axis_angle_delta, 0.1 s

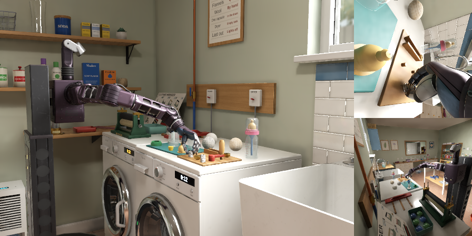R 419 -644 881, -25 -44 -86, 87 -50 1, 14, tips 13 26 104, 17 53 105, 3 54 105, -10 50 103, -24 51 92. Base. Camera -333 -1822 1157, 50 86 -9, 86 -50 0

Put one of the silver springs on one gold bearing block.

position: 0.0 0.0 0.1; gripper: 0.0; thumb: 0.0 0.8 -0.2; index: 0.0 -0.5 -0.1; middle: 0.1 -0.5 -0.1; ring: 0.0 -0.1 0.0; little: 0.0 -0.1 0.0
base: 0.0 0.0 0.0
